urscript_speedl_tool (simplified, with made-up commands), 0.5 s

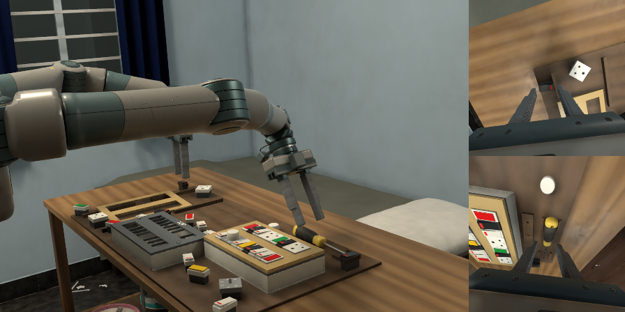R 157 472 1293, 27 87 -41, 83 0 56, 50. L -204 471 1801, 0 100 0, 44 0 -90, 55. Base. Camera 544, -1 23 97, 100 6 0

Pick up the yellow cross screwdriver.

right: speedl(in_tool([0.033, 0.003, 0.061, 0.01, 0.00, 0.01]), a=5)
right: rq_move(155)
left: speedl(in_tool([0.000, 0.000, 0.000, 0.00, 0.00, 0.00]), a=5)
left: rq_move(146)
set_base([0.000, 0.000, 0.000])
